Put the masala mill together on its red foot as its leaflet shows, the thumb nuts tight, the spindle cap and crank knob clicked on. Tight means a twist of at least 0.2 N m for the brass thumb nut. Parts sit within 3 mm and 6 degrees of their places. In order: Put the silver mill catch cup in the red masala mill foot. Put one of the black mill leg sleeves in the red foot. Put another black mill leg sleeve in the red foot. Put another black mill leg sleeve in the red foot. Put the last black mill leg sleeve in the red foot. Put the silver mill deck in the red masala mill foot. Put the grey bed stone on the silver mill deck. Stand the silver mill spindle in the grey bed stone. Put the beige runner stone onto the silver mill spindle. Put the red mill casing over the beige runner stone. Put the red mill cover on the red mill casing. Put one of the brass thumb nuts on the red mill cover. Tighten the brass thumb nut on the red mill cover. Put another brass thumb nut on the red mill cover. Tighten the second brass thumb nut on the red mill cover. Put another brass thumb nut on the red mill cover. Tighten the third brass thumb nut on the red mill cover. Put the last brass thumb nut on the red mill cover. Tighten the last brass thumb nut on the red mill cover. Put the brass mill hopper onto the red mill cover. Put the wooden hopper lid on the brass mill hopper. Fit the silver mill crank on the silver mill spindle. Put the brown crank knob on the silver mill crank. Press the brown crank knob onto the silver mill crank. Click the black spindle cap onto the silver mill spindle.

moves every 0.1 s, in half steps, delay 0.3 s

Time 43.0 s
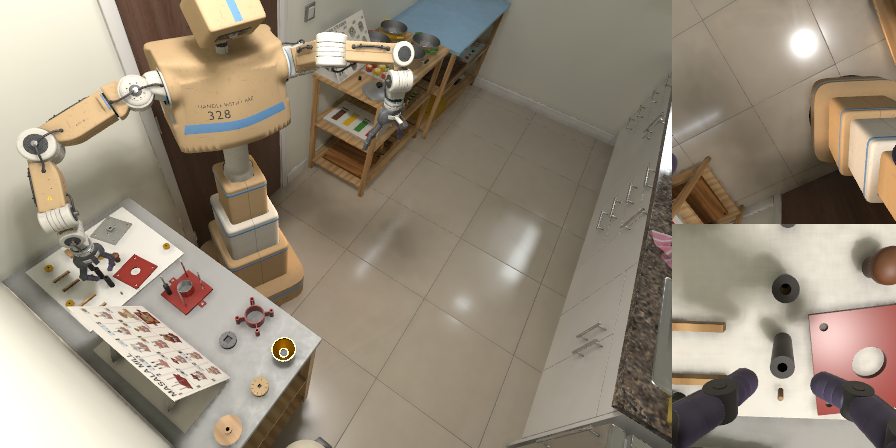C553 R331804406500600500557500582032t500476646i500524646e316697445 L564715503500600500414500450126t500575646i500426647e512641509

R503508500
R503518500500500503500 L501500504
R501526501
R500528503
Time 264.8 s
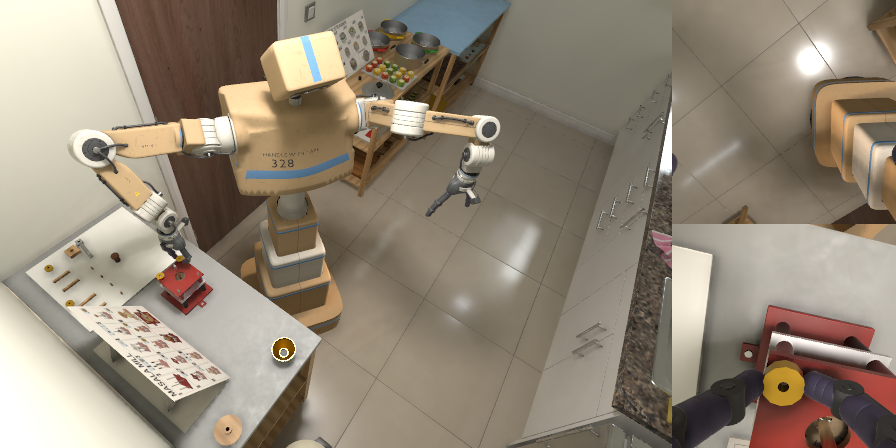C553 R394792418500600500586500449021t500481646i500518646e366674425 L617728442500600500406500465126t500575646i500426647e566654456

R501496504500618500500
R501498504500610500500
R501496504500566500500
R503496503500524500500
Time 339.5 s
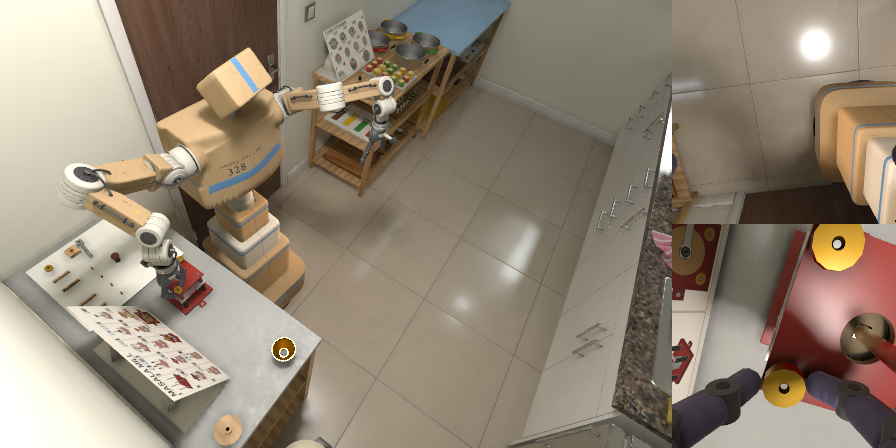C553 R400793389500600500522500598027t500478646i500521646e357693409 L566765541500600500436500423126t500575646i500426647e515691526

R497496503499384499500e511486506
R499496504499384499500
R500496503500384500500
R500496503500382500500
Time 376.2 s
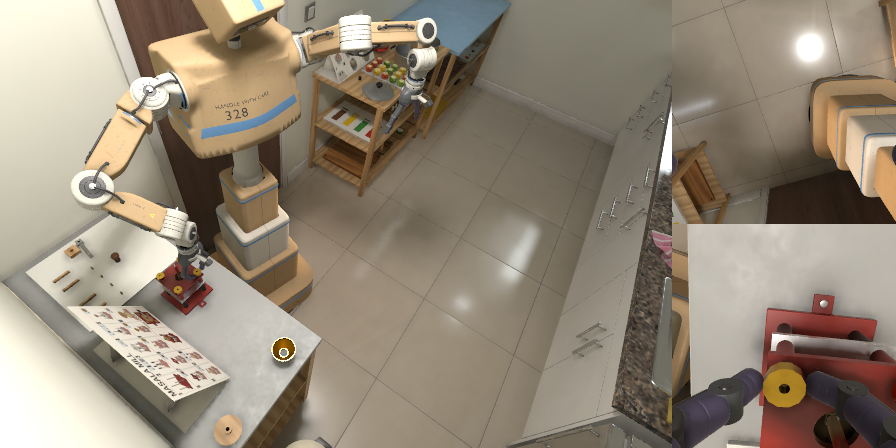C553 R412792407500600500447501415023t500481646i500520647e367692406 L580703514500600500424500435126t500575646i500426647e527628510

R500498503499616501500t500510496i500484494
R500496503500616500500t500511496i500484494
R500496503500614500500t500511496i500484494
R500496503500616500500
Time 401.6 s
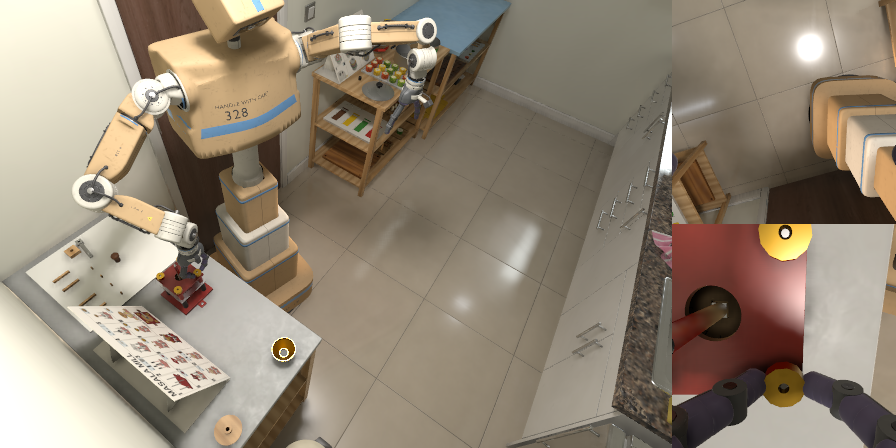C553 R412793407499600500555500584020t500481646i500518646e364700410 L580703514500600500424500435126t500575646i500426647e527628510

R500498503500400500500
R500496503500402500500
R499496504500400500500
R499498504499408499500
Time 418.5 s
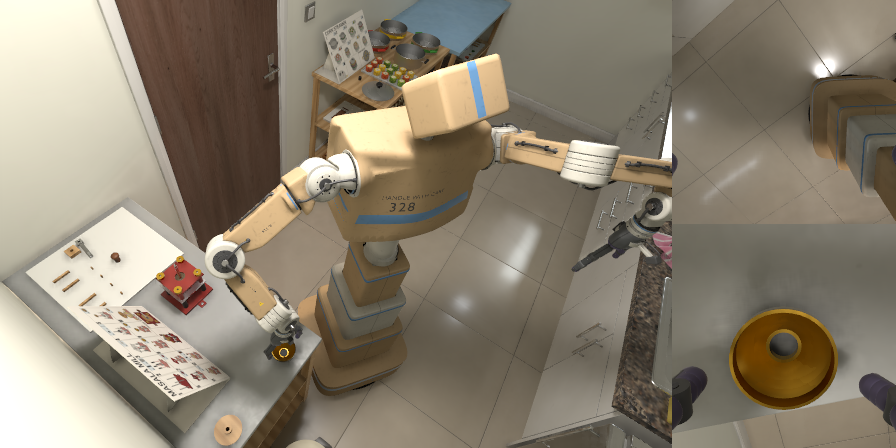C553 R490808351500600500576500565093t500445646i500554647e454699368 L702703382500600500406500466126t500575646i500426647e651628396

R500536503
R500522503
hold
hold
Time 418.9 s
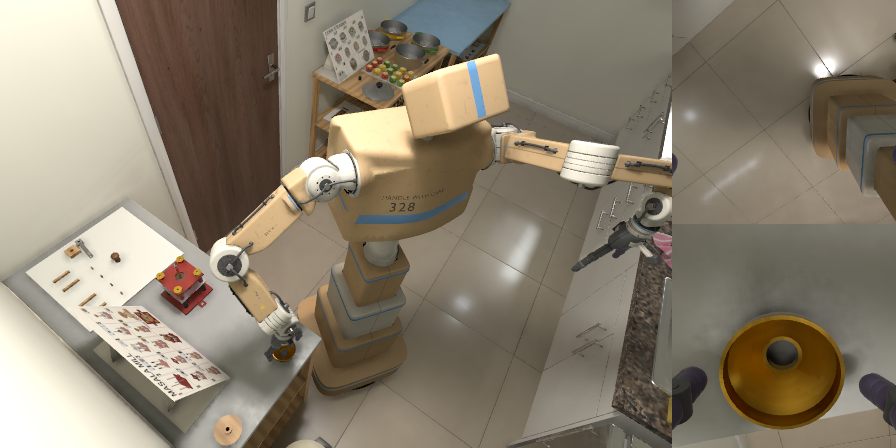C553 R490815352500600500576500565093t500445646i500554647e456702368 L702703382500600500406500466126t500575646i500426647e651628396

hold
Rt500509500i500496500
hold
Rt500506500i500496500
Rt500496500i500496500
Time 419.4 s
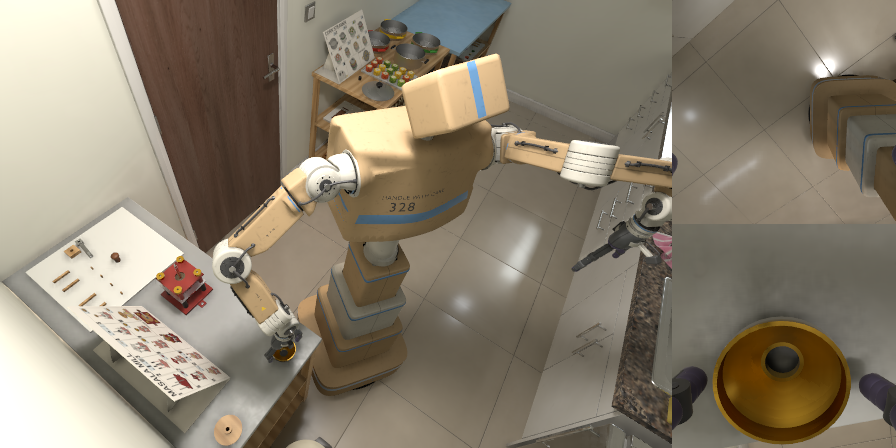C553 R490817352500600500576500565093t500445646i500554647e458704368 L702703382500600500406500466126t500575646i500426647e651628396

Ri500496500
Ri500496500
Ri500496500
Ri500496500
Rt500503500i500499500
Rt500508500i500494500
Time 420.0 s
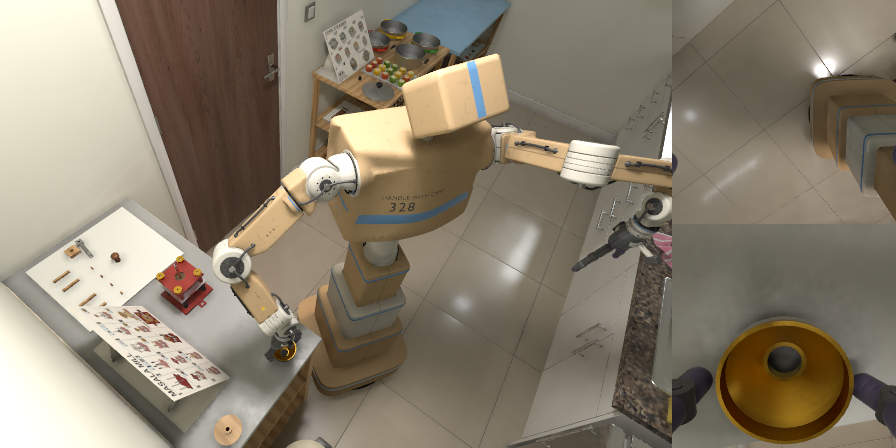C553 R490817352500600500576500565084t500448646i500548647e458704368 L702703382500600500406500466126t500575646i500426647e651628396

Rt500512500i500488499
Rt500512500i500483499
hold
Rt500512499i500482498
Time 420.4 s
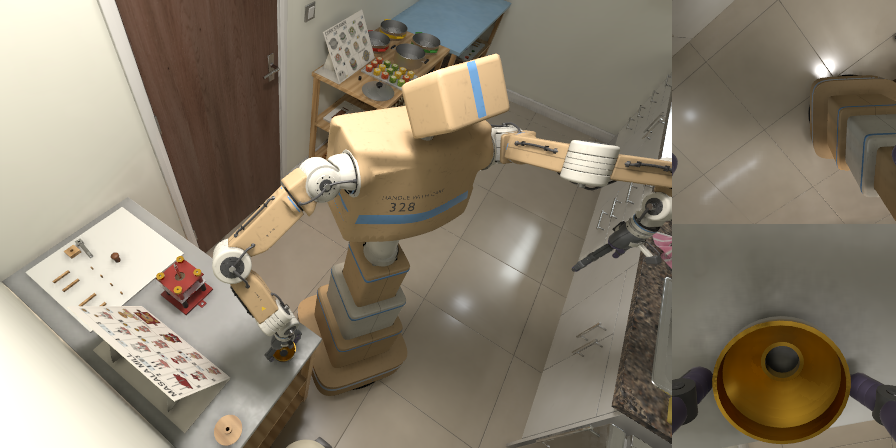C553 R490817352500600500576500565079t500450646i500546647e458704368 L702703382500600500406500466126t500575646i500426647e651628396

Rt500513499
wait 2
R483482511
R463464522
R444448535
R433438543
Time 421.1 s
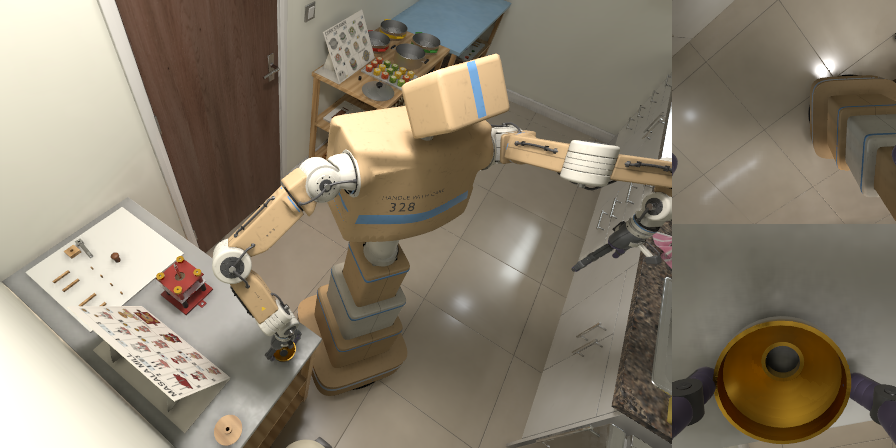C553 R490817352500600500576500565075t500453646i500544647e458704368 L702703382500600500406500466126t500575646i500426647e651628396

R427432546
R424432546501500499500
R422430546
R424430546
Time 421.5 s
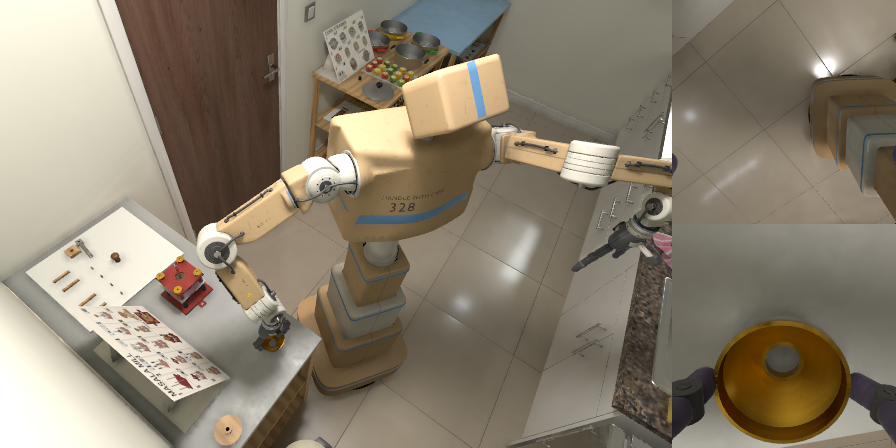C553 R479807358499600500576501565075t500453646i500544647e448692373 L702702382500600500406500466126t500575646i500426647e651628396

R426432547
R423430547
R424430546e498416535
R422428546e502418540
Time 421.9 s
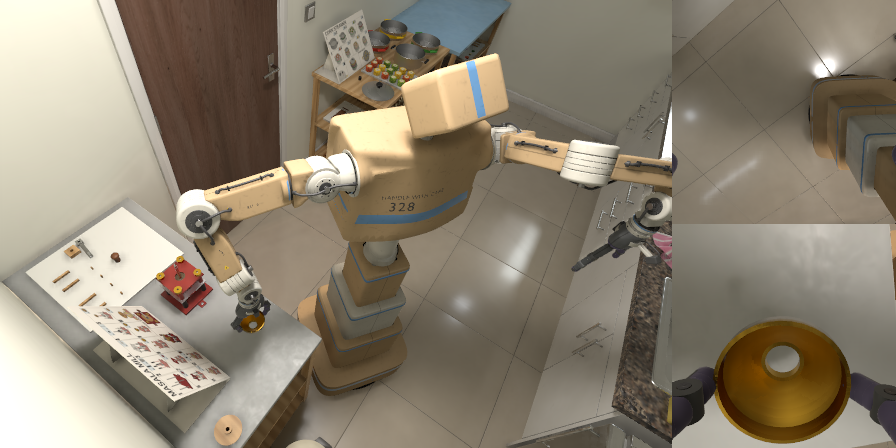C553 R462793367500600500576500565075t500453646i500544647e440672381 L702703382500600500406500466126t500575646i500426647e651628396

R426432544
R423430547
R423430547
R424432546
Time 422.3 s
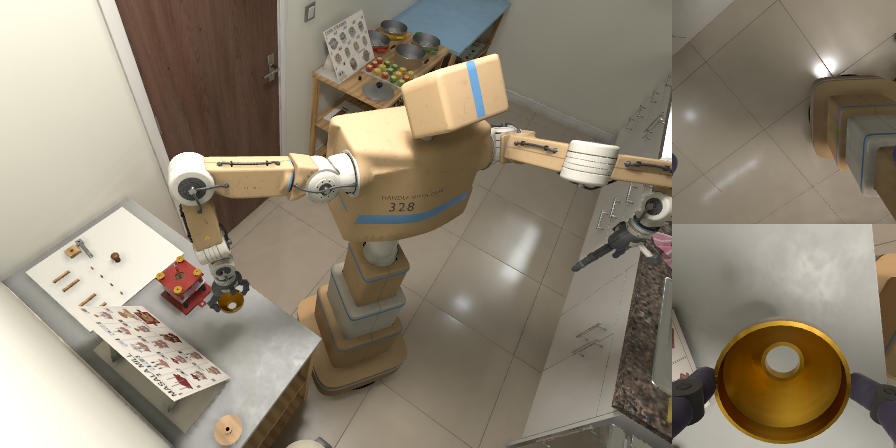C553 R445778377500600500576500565075t500453646i500544647e439653389 L702703382500600500406500466126t500575646i500426647e651628396

R423430547
R424430546
R423430547
R424432546
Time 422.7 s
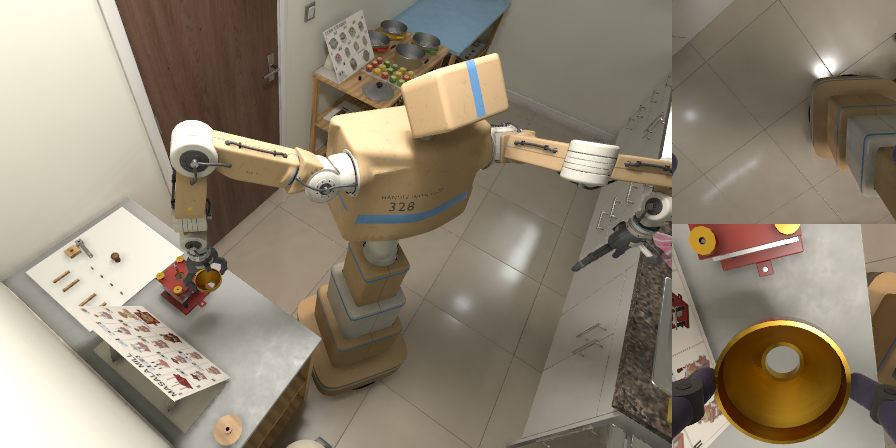C553 R428763387500600500576500565075t500453646i500544647e442638396 L702703382500600500406500466126t500575646i500426647e651628396

R424430546
R430436543
R443446536
R460460528
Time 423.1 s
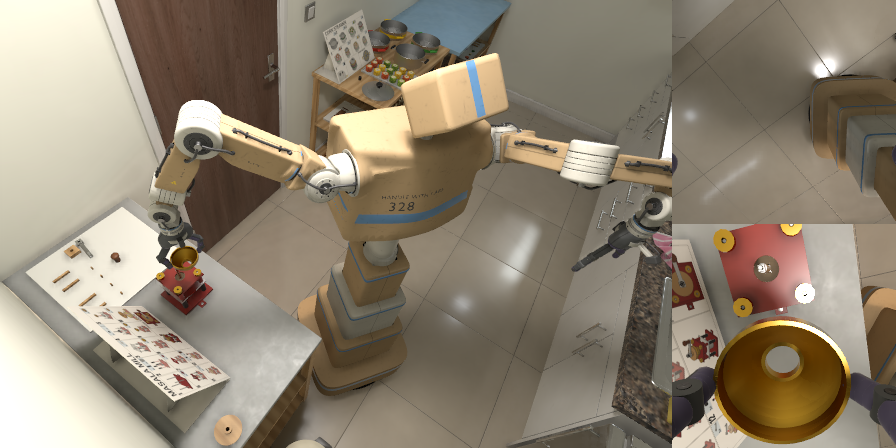C553 R411748396500600500576500565075t500453646i500544647e445631401 L702703382500600500406500466126t500575646i500426647e651628396

R480478517
hold
hold
hold
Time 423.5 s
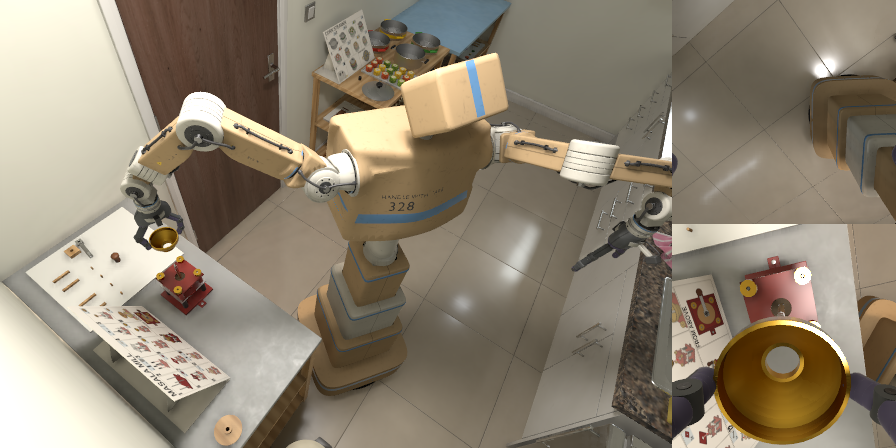C553 R398737403500600500576500565075t500453646i500544647e446630405 L702703382500600500406500466126t500575646i500426647e652628396

hold
hold
hold
hold
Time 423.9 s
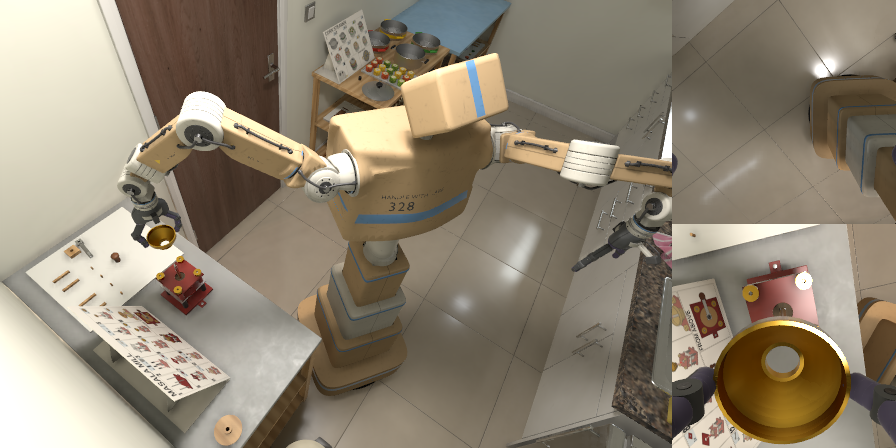C553 R397737404500600500576500565075t500453646i500544647e446630405 L702703382500600500406500466126t500575646i500426647e652628396

hold
R503500503 L501502504
R501512504e500516503 L501514504e499514501
R501528504e500532503 L501528504e499532501
R501540501e500544500 L500540503e499544499
R500546503e496548499 L501548501e499548496
R501546504e496548499 L503550503e499546496
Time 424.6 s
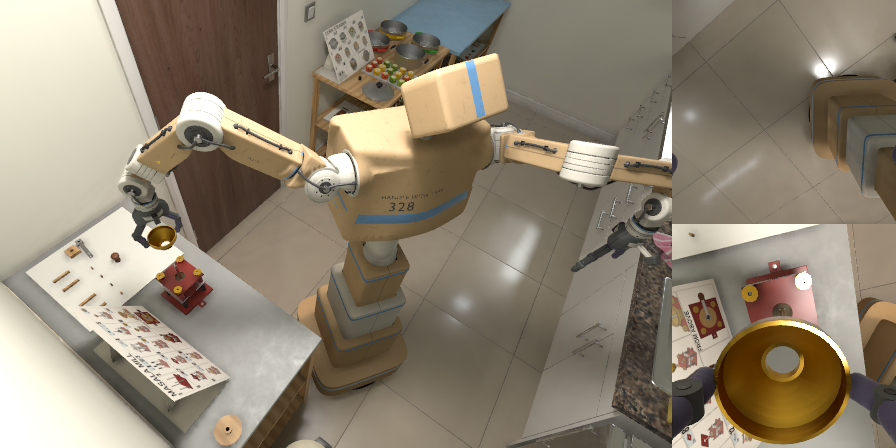C553 R398738404500600500576500565075t500453646i500544647e446631405 L702704382500600500406500466126t500575646i500426647e651630396

R501536504e500540500 L503540503e499540499
R503536503e500540500 L501538504e499540499
R501536501e500540500 L501538504e497540500
R501536501e499542499 L501538504e499540501
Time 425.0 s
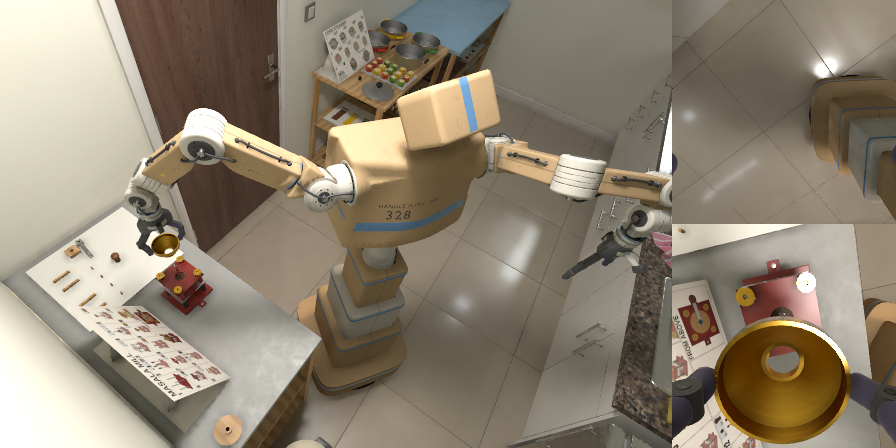C553 R397749404500600500576500565075t500453646i500544647e445641405 L702715382500600500406500466126t500575646i500426647e651640395

R500534503e501540499 L501536501e499540501
R501528504e504536499 L501530501e500536503
R501516504e504524499 L501518504e499524504
hold
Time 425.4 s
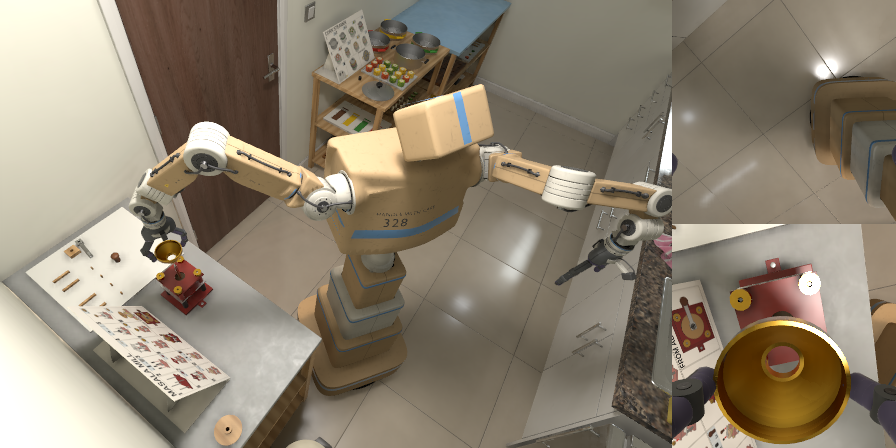C553 R398758404500600500576500565075t500453646i500544647e445650405 L702723382500600500406500466126t500575646i500426647e651649395

hold
hold
hold
hold
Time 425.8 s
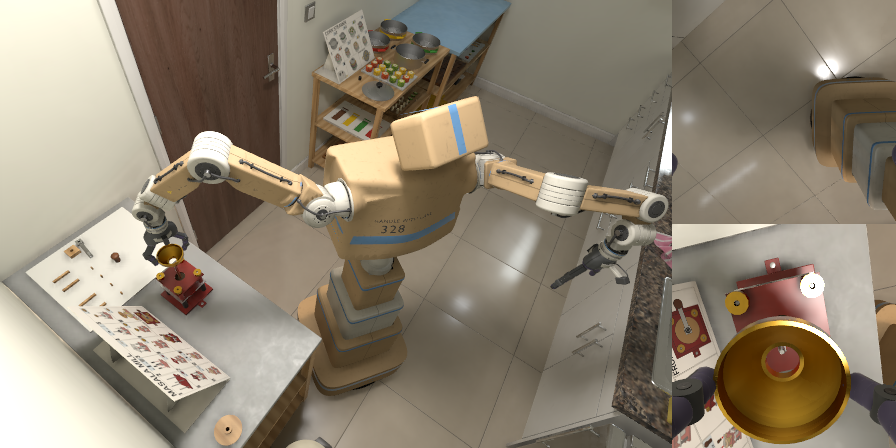C553 R397762404500600500576500565075t500453646i500544647e446655405 L702728382500600500406500466126t500575646i500426647e651654396

R503520500
R503546500
R501568501
R500576503
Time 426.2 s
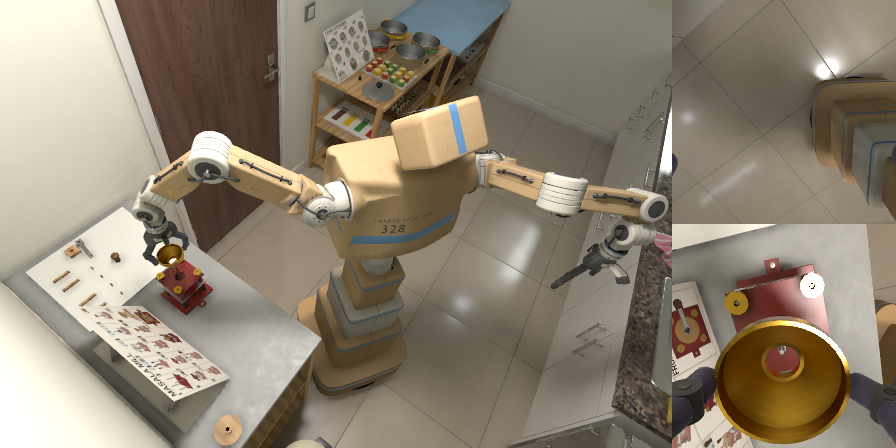C553 R397763404500600500576500565075t500453646i500544647e446655405 L702728382500600500406500466126t500575646i500426647e651654396

R501568501
R501550501
R503524503
hold
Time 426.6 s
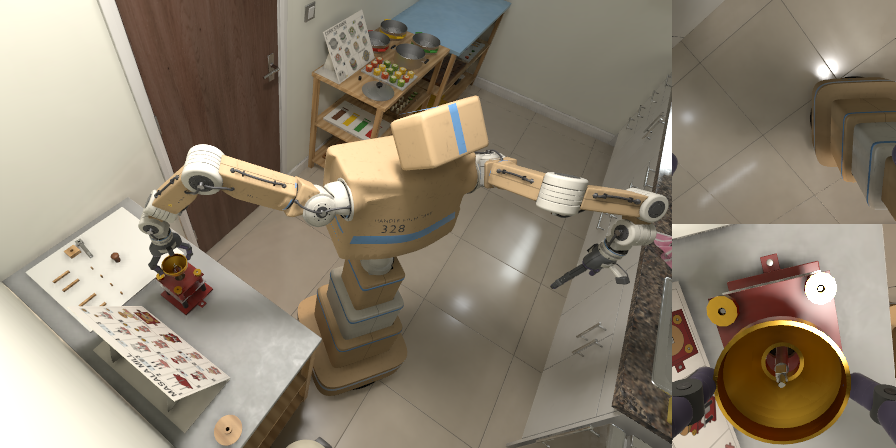C553 R398779404501600500576499565075t500453646i500544647e441665405 L702728382500600500406500466126t500575646i500426647e651654396

hold
hold
hold
R499500504
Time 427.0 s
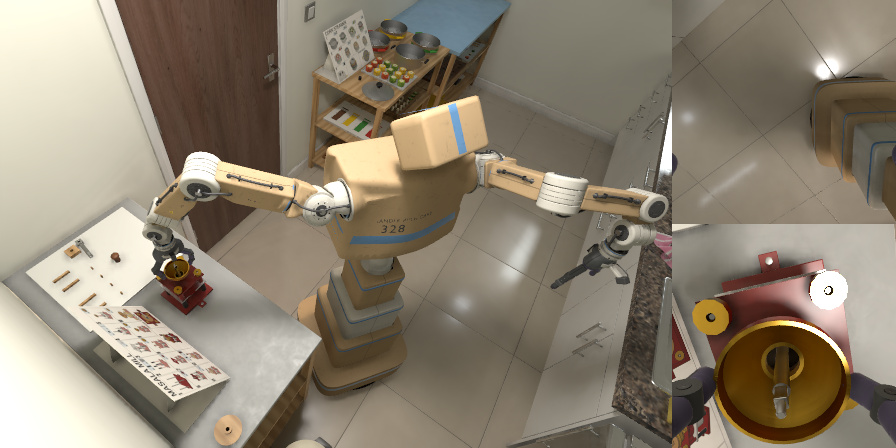C553 R398784404500600500576500565075t500453646i500544647e439671404 L702728382500600500406500466126t500575646i500426647e652654396

R499504504
R500504503
R501504501
R501504501
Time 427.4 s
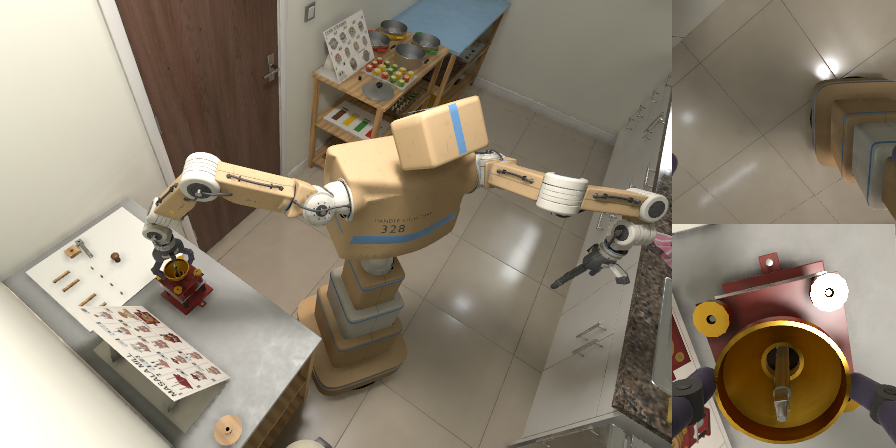C553 R397784404500600500576500565075t500453646i500544647e438671404 L702728382500600500406500466126t500575646i500426647e651654396

R501504504
R503502503
R503500500
R501500501
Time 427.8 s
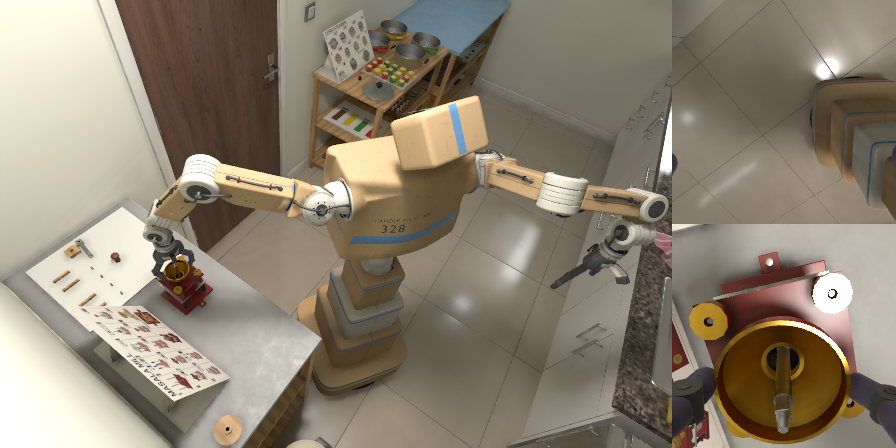C553 R397786404500600500576500565075t500453646i500544647e438672404 L702728382500600500406500466126t500575646i500426647e651654396

R503500503
hold
hold
hold
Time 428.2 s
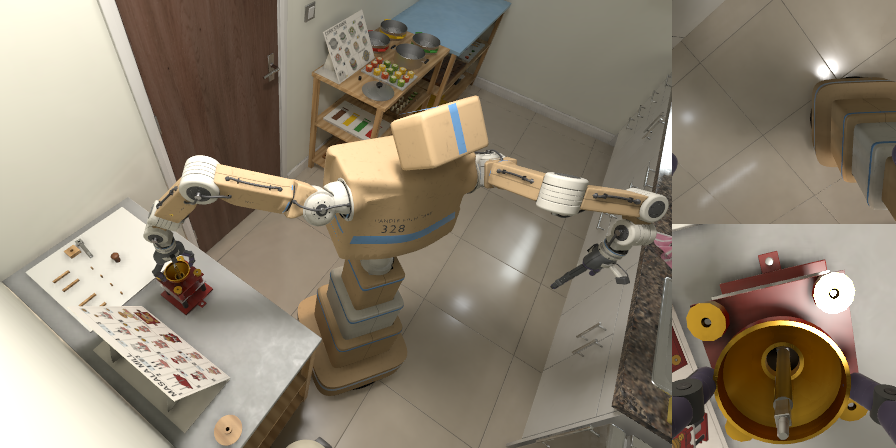C553 R397787404500600500576500565075t500453646i500544647e438673404 L702728382500600500406500466126t500575646i500426647e651654396

R500498503t500510500i500485499
Rt500501502i500496502
Rt500487503i500508503
Rt500479501i500524501
Rt500478499i500528498
hold
Rt500493498
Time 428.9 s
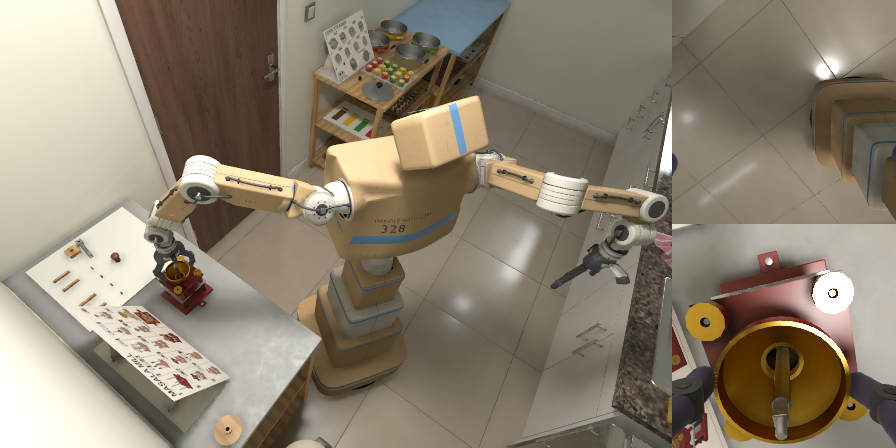C553 R398787404500600500576500565080t500449648i500546649e438673404 L702728382500600500406500466126t500575646i500426647e651654396

Rt500495498
hold
R501486501t500512500i500488500
R501466501i500488500
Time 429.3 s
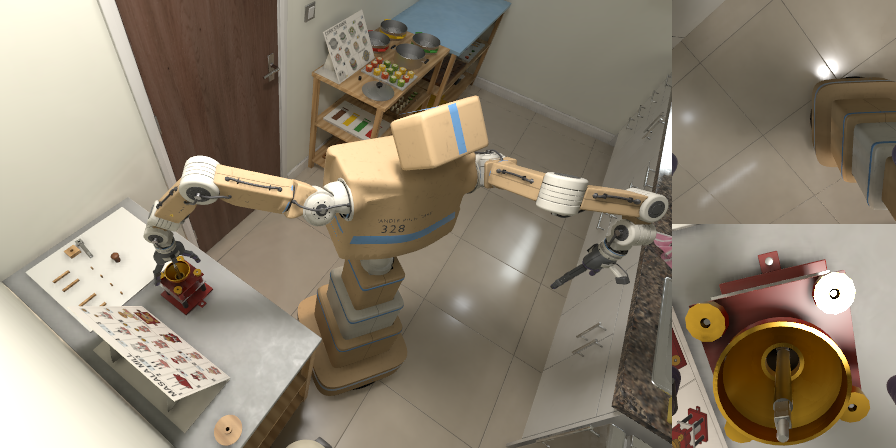C553 R397787404500600500576500565126t500427647i500573647e438673404 L702728382500600500406500466126t500575646i500426647e651654396

R503440503t500512500i500489500
R503420503t500507499i500490499
R503410503t500506500i500490500
R500406503t500505500i500489500
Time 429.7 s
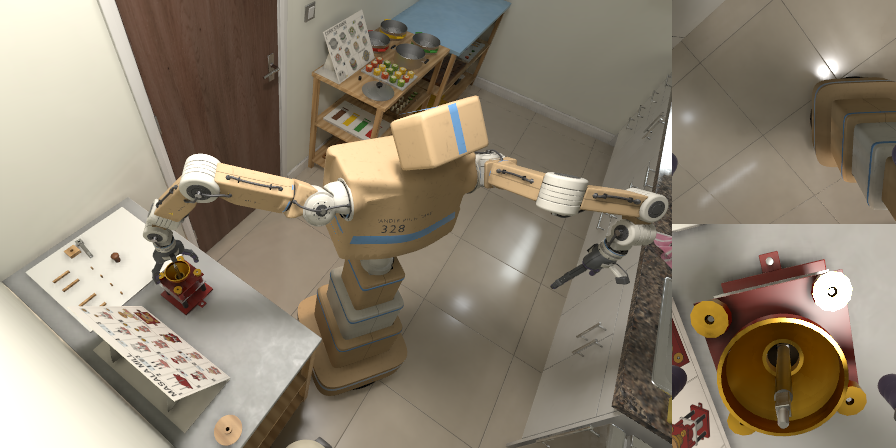C553 R397784403500600500576500565112t500435647i500564647e438671404 L702728382500600500406500466126t500575646i500426647e651654396

R500420503t500506500i500488499
R500434503t500507500i500489496
R500460503t500508500i500488490
R500482503t500508500i500487485
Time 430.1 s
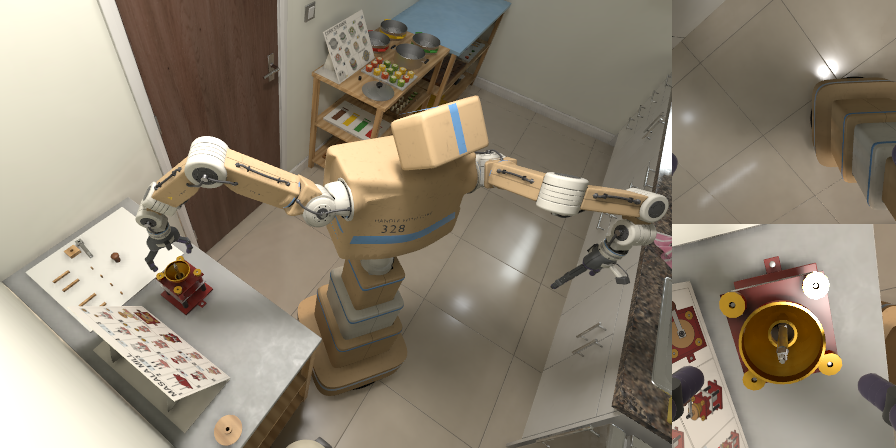C553 R398766404499600500576500565092t500443646i500552647e444657405 L702728382500600500406500466126t500575646i500426647e651654396

Rt500508496i500489488
Rt500508493i500491493
Rt500508490i500497498
Rt500512487i500497499
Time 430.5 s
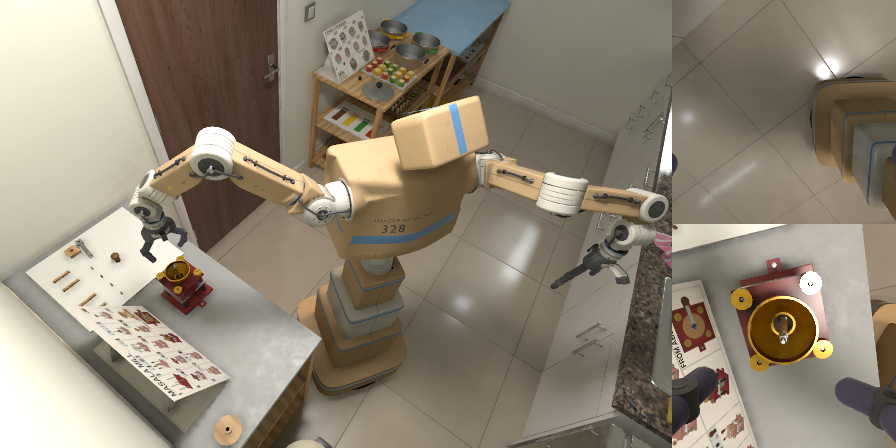C553 R398757403500600500576500565066t500453646i500535637e448652405 L702728382500600500406500466126t500575646i500426647e651654396

Rt500510491i500498500 B502500508
Rt500508495 B505499523
Rt500500503i500498499 B508498538
R503496500t500497504i500494498 B511498552
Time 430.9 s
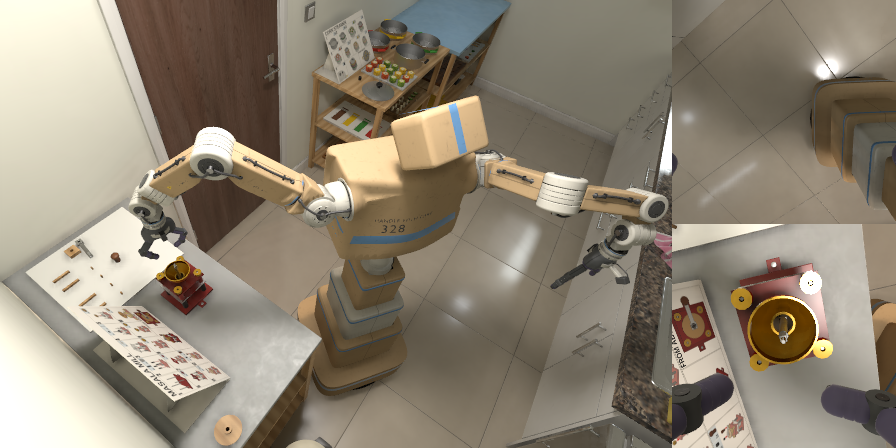C553 R397757403500600500576500565046t500465635i500528631e448652405 L702728382500600500406500466126t500575646i500426647e651654396

Rt500498499i500500501 B513497562
Rt500502496i500501501 B514497564
B514497565
Rt500503499 B512498556
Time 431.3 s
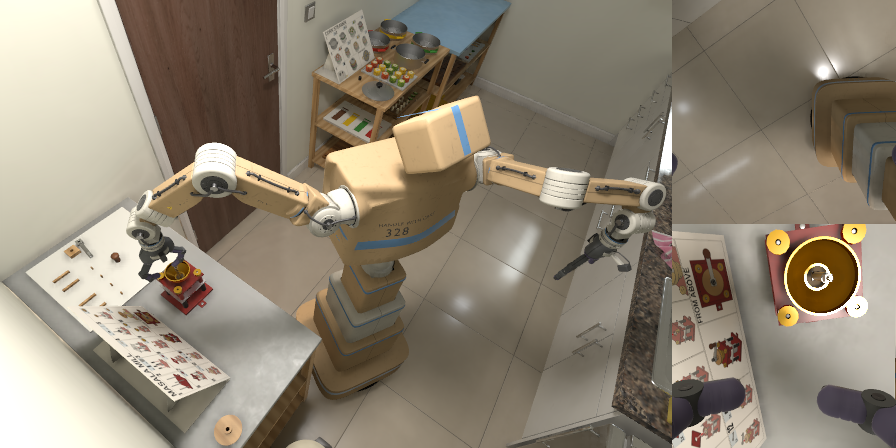C553 R403757381500600500569500573039t500469634i500525630e453652388 L708728393500600500410500456126t500575646i500426647e656654402

Rt500503500i500501500 B510498546
Rt500502500 B507499532
B503499515
hold
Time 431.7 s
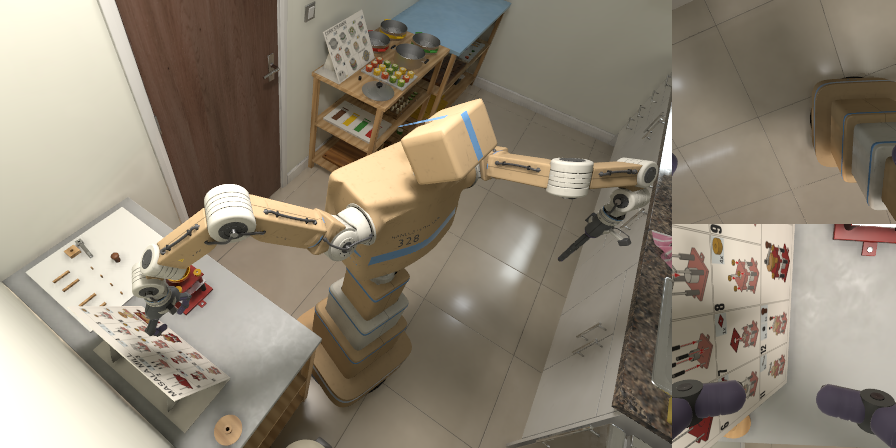C553 R417757345500600501554500584037t500471630i500525631e465652361 L715728413500600500420500440126t500575646i500426647e662654412

hold
hold
hold
R516496485500504500500
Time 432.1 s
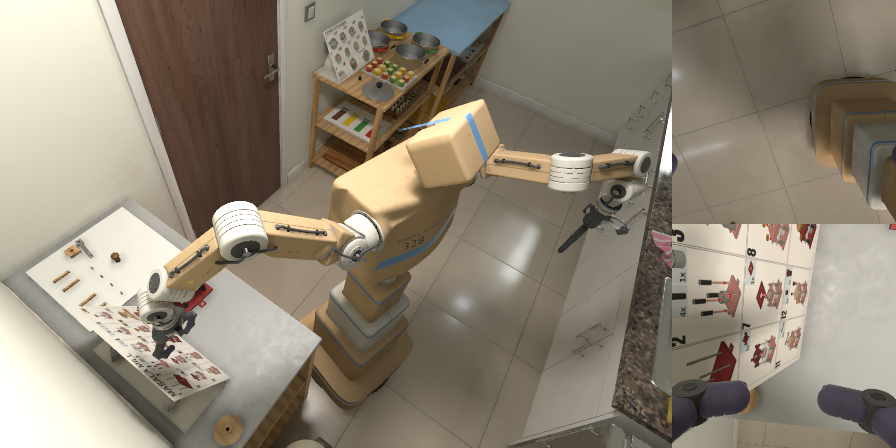C553 R423757334500600500549500587036t500473630i500526631e469652353 L716728420500600500424500435126t500575646i500426647e663654416

R530494462500508500500
R545492443500514500500
R555492430500520500500
R559492423500522500500
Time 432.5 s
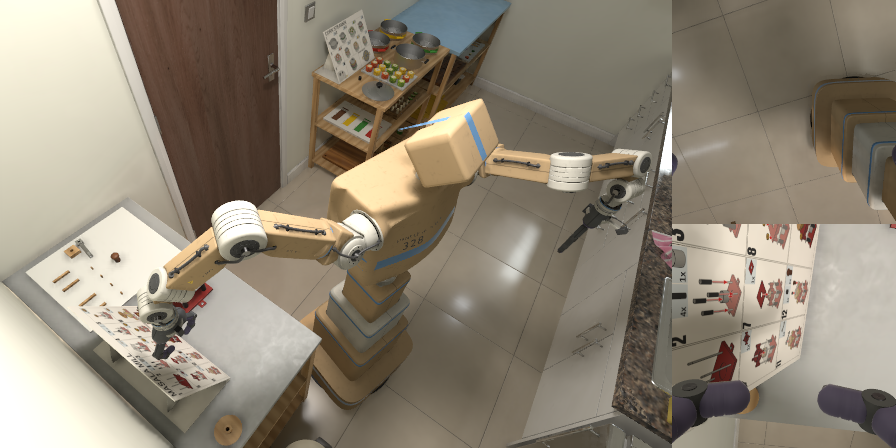C553 R424757333500600500550500587036t500473630i500526631e470652353 L716728420500600500424500435126t500575646i500426647e664654416

R562492420499524499500
R560492422499526499500
R555496427499524499500
R546510438497522500500
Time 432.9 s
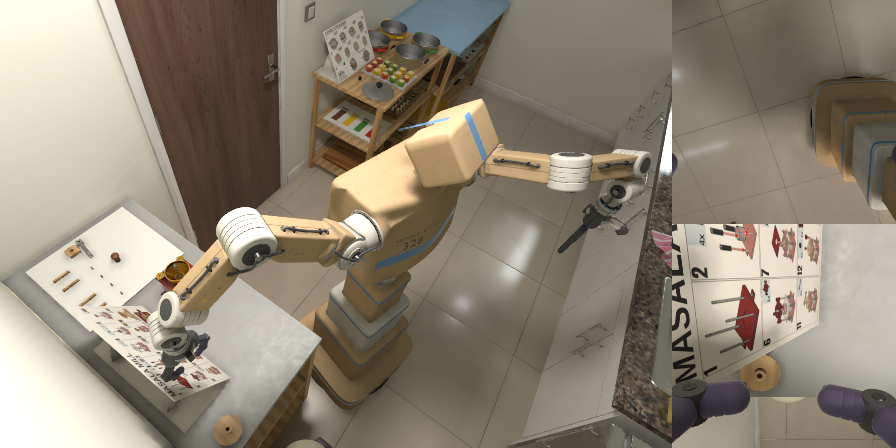C553 R435756318500600501561500579036t500473630i500526631e475650347 L716728420500600500424500435126t500575646i500426647e663654415

R535526455500520500500
R524548471500520500500
R516568482497520500500
R509584489497524500500
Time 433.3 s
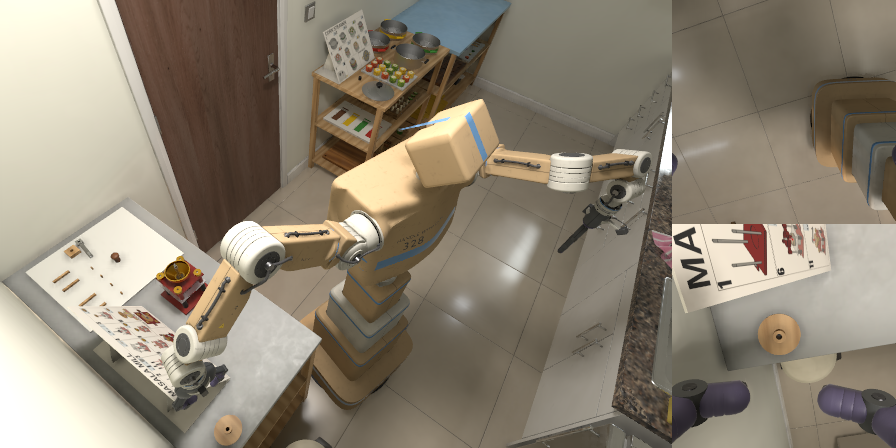C553 R447756301500600500575500567036t500473630i500526631e478651340 L716728420500600500424500435126t500575646i500426647e663654415

R507596493499528501500
R506598497499526501500
R507600499499526501500
R506598497499526501500
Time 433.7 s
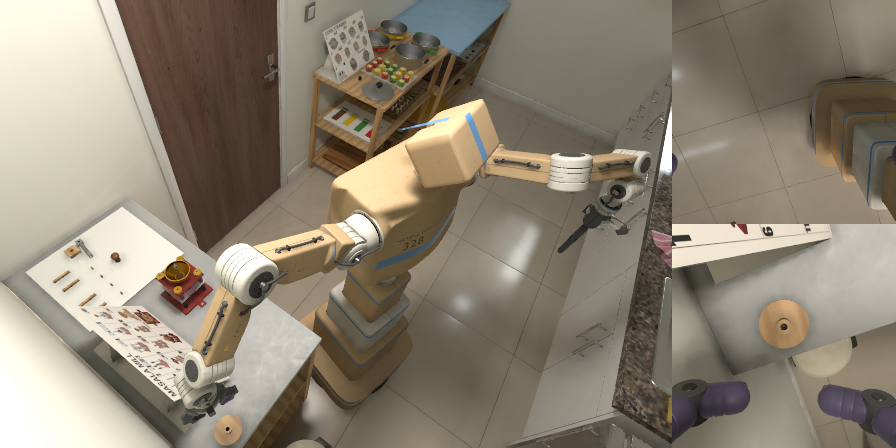C553 R451771296500600501585499553036t500473630i500526631e474662334 L716728420500600500424500435126t500575646i500426647e663654416

R504598496499524501500
R507598496499522501500
R506590497499520501500
R504574499497516500500
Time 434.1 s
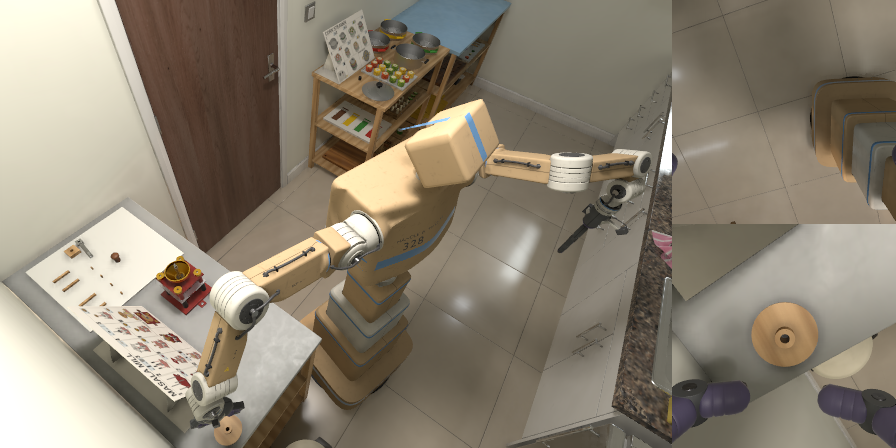C553 R452793294500600501594500535036t500473630i500526631e471680329 L716728420500600500424500435126t500575646i500426647e663654416

R503550500499510501500
R501524501
R500506503499502501500
hold
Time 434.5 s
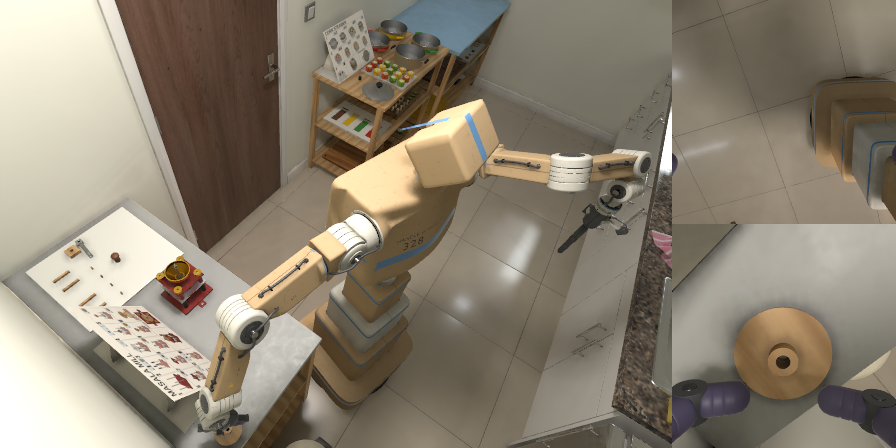C553 R453814293500600501598499520036t500473630i500526631e471700327 L716728420500600500424500435126t500575646i500426647e663654416

hold
hold
hold
R501494501
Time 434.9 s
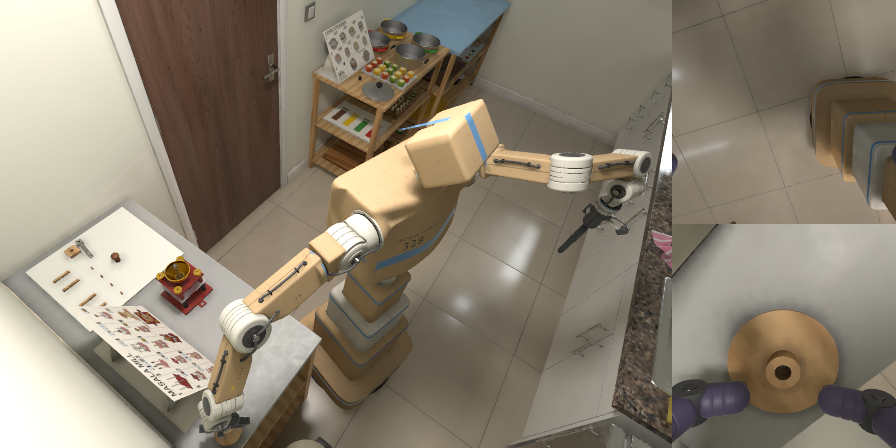C553 R453817293500600501598500518036t500473630i500526631e472704327 L716728420500600500424500435126t500575646i500426647e663654416

R500494500
hold
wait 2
R501512504
R501528504499498499500
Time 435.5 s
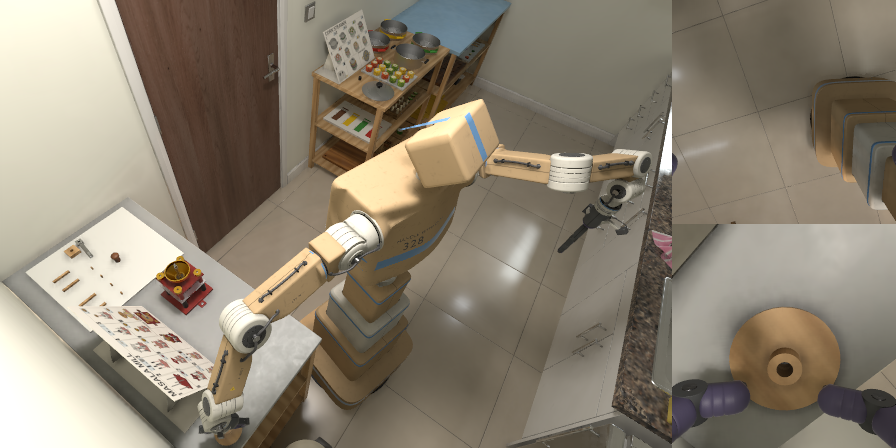C553 R453817292500600500598500518036t500473630i500526631e472704327 L716728420500600500424500435126t500575646i500426647e663654416

R501536504
R501536504
R501520504
hold
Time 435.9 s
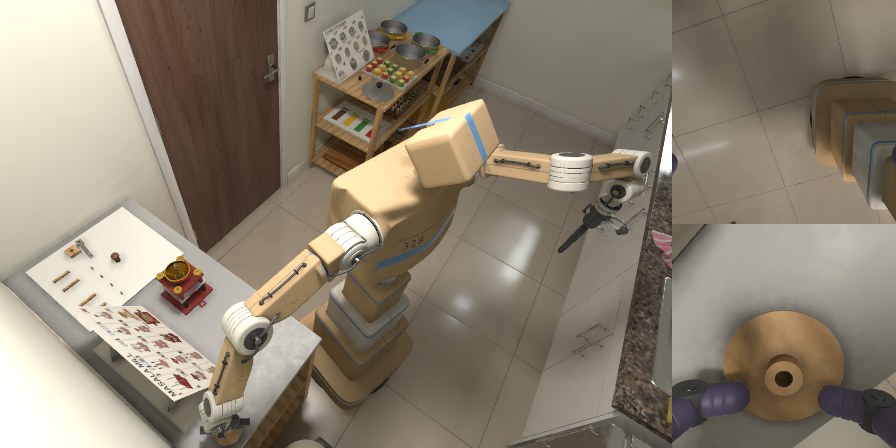C553 R453822292500600500598500519036t500473630i500526631e472708327 L716728420500600500424500435126t500575646i500426647e663654416

R500498503
hold
hold
Rt500504500i500495500
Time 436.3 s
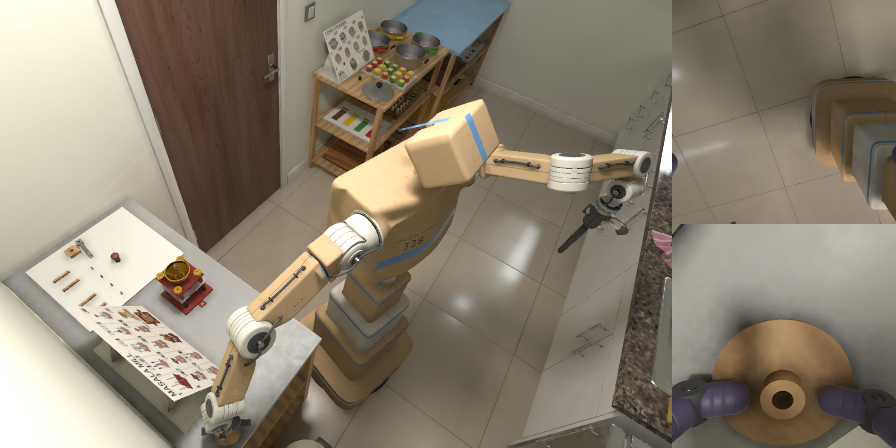C553 R454826293500600500598500519036t500473630i500526631e474714328 L716728420500600500424500435126t500575646i500426647e663654416

hold
Rt500504500i500495500
Rt500503500i500495500
Ri500495500
Rt500503500i500495500
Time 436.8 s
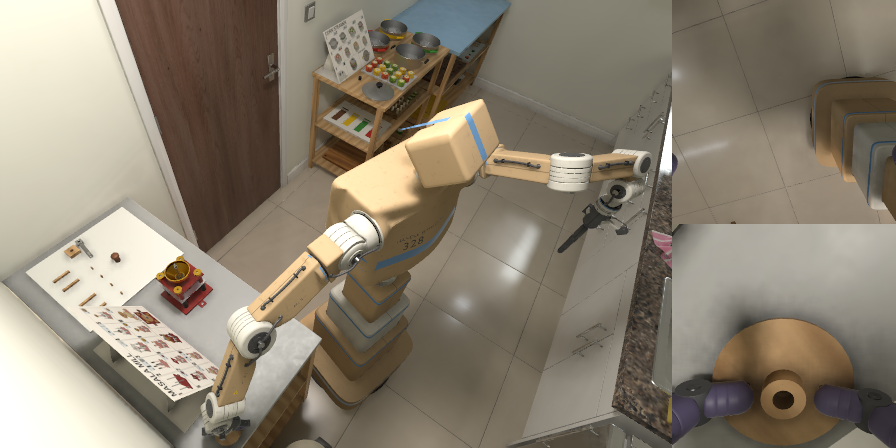C553 R454826292500600500598500519030t500476630i500523631e474714328 L716728420500600500424500435126t500575646i500426647e663654416

Rt500503500i500495500
Rt500499500i500499500
Rt500501499i500496498
Rt500503498i500493496
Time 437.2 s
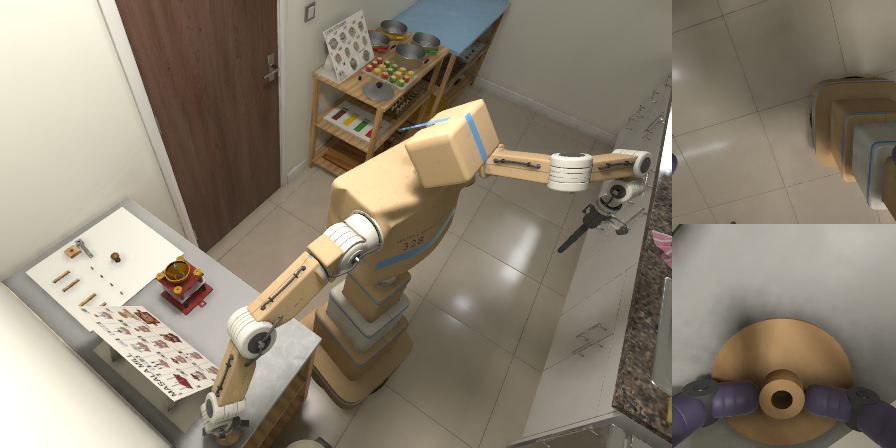C553 R454826292500600500598500519021t500480630i500518631e474714328 L716728420500600500424500435126t500575646i500426647e663654416

Rt500505497i500492495
Ri500493497
Rt500506498i500492497
hold
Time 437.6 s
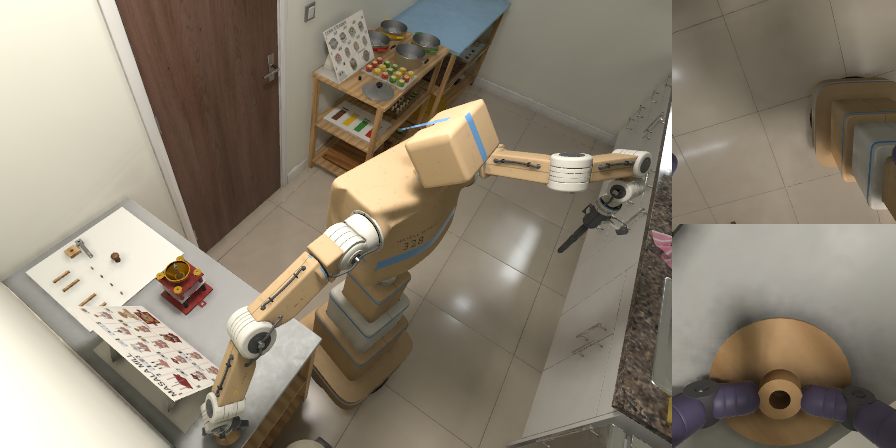C553 R453826292500600500598500519020t500480630i500516630e474714328 L716728420500600500424500435126t500575646i500426647e663654416

hold
R513476504
R528454506
R548438509
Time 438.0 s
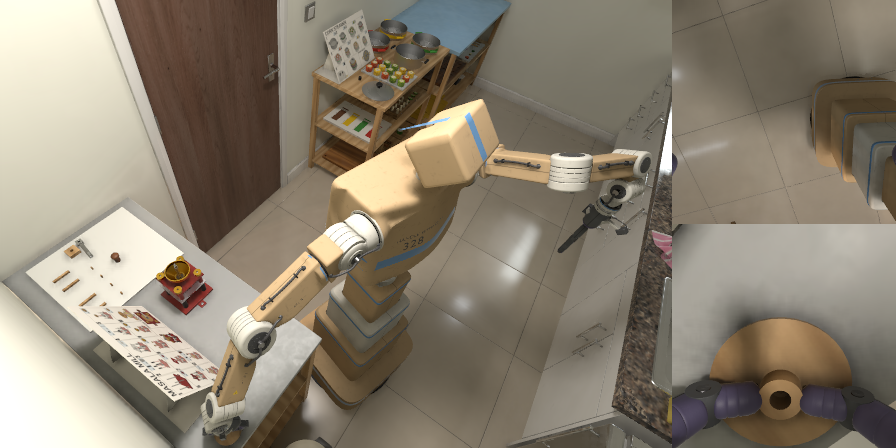C553 R454826292500600500598500519018t500481630i500516630e474714328 L716728420500600500424500435126t500575646i500426647e663654416

R568430509
R576424512
R578424511
R576424509
